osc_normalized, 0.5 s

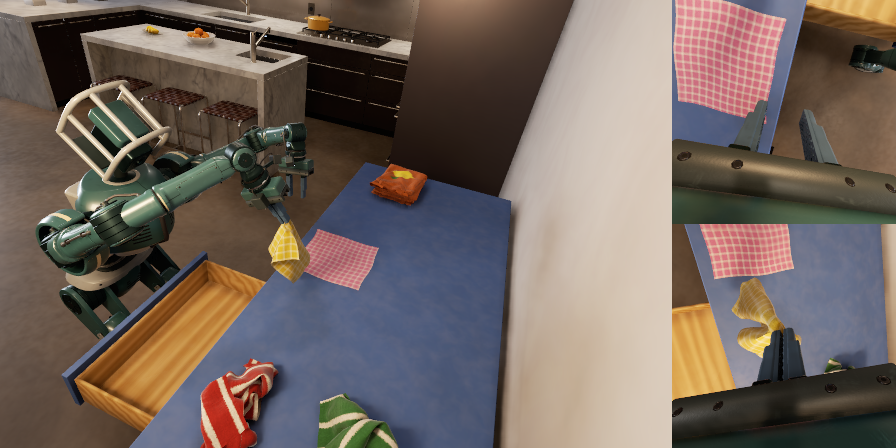R 553 27 1151, 42 28 -86, 90 0 44, 2. L 451 321 1043, 15 -17 -97, -99 0 -15, 38. Base. Camera 952 -758 1761, -25 78 -57, 93 37 10

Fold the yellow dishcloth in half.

[0.157, 0.126, -0.005, 0.004, -0.032, -0.008, 1.00, 0.050, 0.119, 0.039, 0.002, -0.017, -0.001, 0.30, 0.000, 0.000, 0.000]
